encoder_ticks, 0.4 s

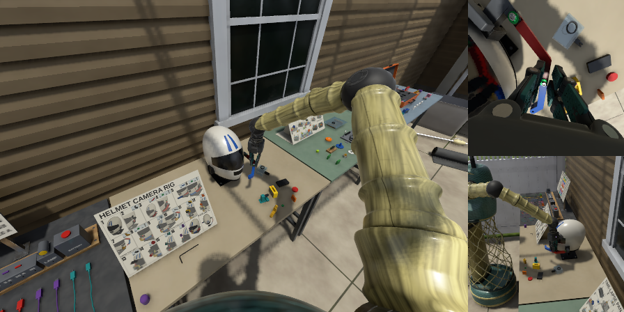R joints 111 32 32 80 -57 -51 -120, 863 -337 985, 1 0 -100, -54 -84 0, 17. Torso joints 826. Base. Head -15 40. Camera 133 -23 1684, 74 -19 -64, -26 -97 0
3307,2410,2409,2954,1394,1473,678,17,826,0,0,2048,1880,2504

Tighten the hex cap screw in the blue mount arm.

3297,2418,2433,2952,1373,1460,551,0,827,0,0,2048,1880,2504
